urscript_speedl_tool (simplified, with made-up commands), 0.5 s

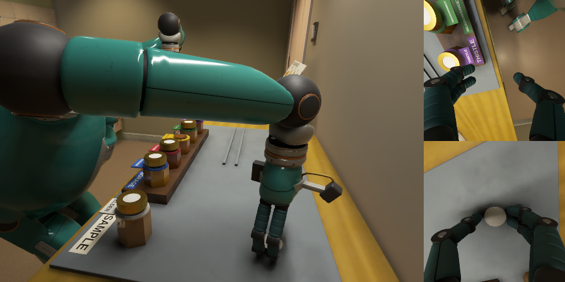R 110 305 343, -1 100 0, -48 0 -88, 43, tips 0 -31 145, 12 29 146, -12 29 146. L -140 178 911, 0 100 1, -88 0 48, 65, tips 0 42 145, 12 -40 146, -12 -40 146. Base. Camera 330, 1 36 93, 100 -2 0

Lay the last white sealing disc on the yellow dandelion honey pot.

right: speedl(in_tool([0.000, 0.000, 0.002, 0.00, 0.00, 0.00]), a=5)
right: rq_move(188)
right: set_thumb([0.000, 0.010, 0.001])
right: set_index([0.000, -0.010, 0.000])
right: set_middle([0.000, -0.010, 0.000])
left: speedl(in_tool([0.000, 0.000, 0.000, 0.00, 0.00, 0.00]), a=5)
left: rq_move(123)
left: set_thumb([0.000, 0.000, 0.000])
left: set_index([0.000, 0.000, 0.000])
left: set_middle([0.000, 0.000, 0.000])
set_base([0.000, 0.000, 0.000])
